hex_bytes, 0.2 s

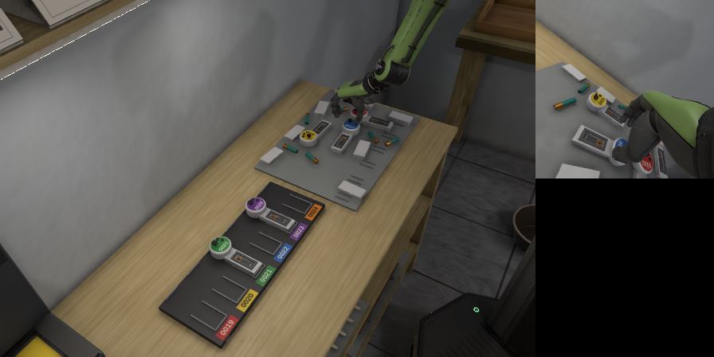R 193 818 1094, 0 100 9, -78 -6 62, 46, tips 15 16 125, 23 77 126, 6 77 125, -10 40 66. Base. Camera 918, -4 70 72, 100 5 0

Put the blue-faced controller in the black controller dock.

8058008298028247E185D8008008008008008008008008008008008007FF800803
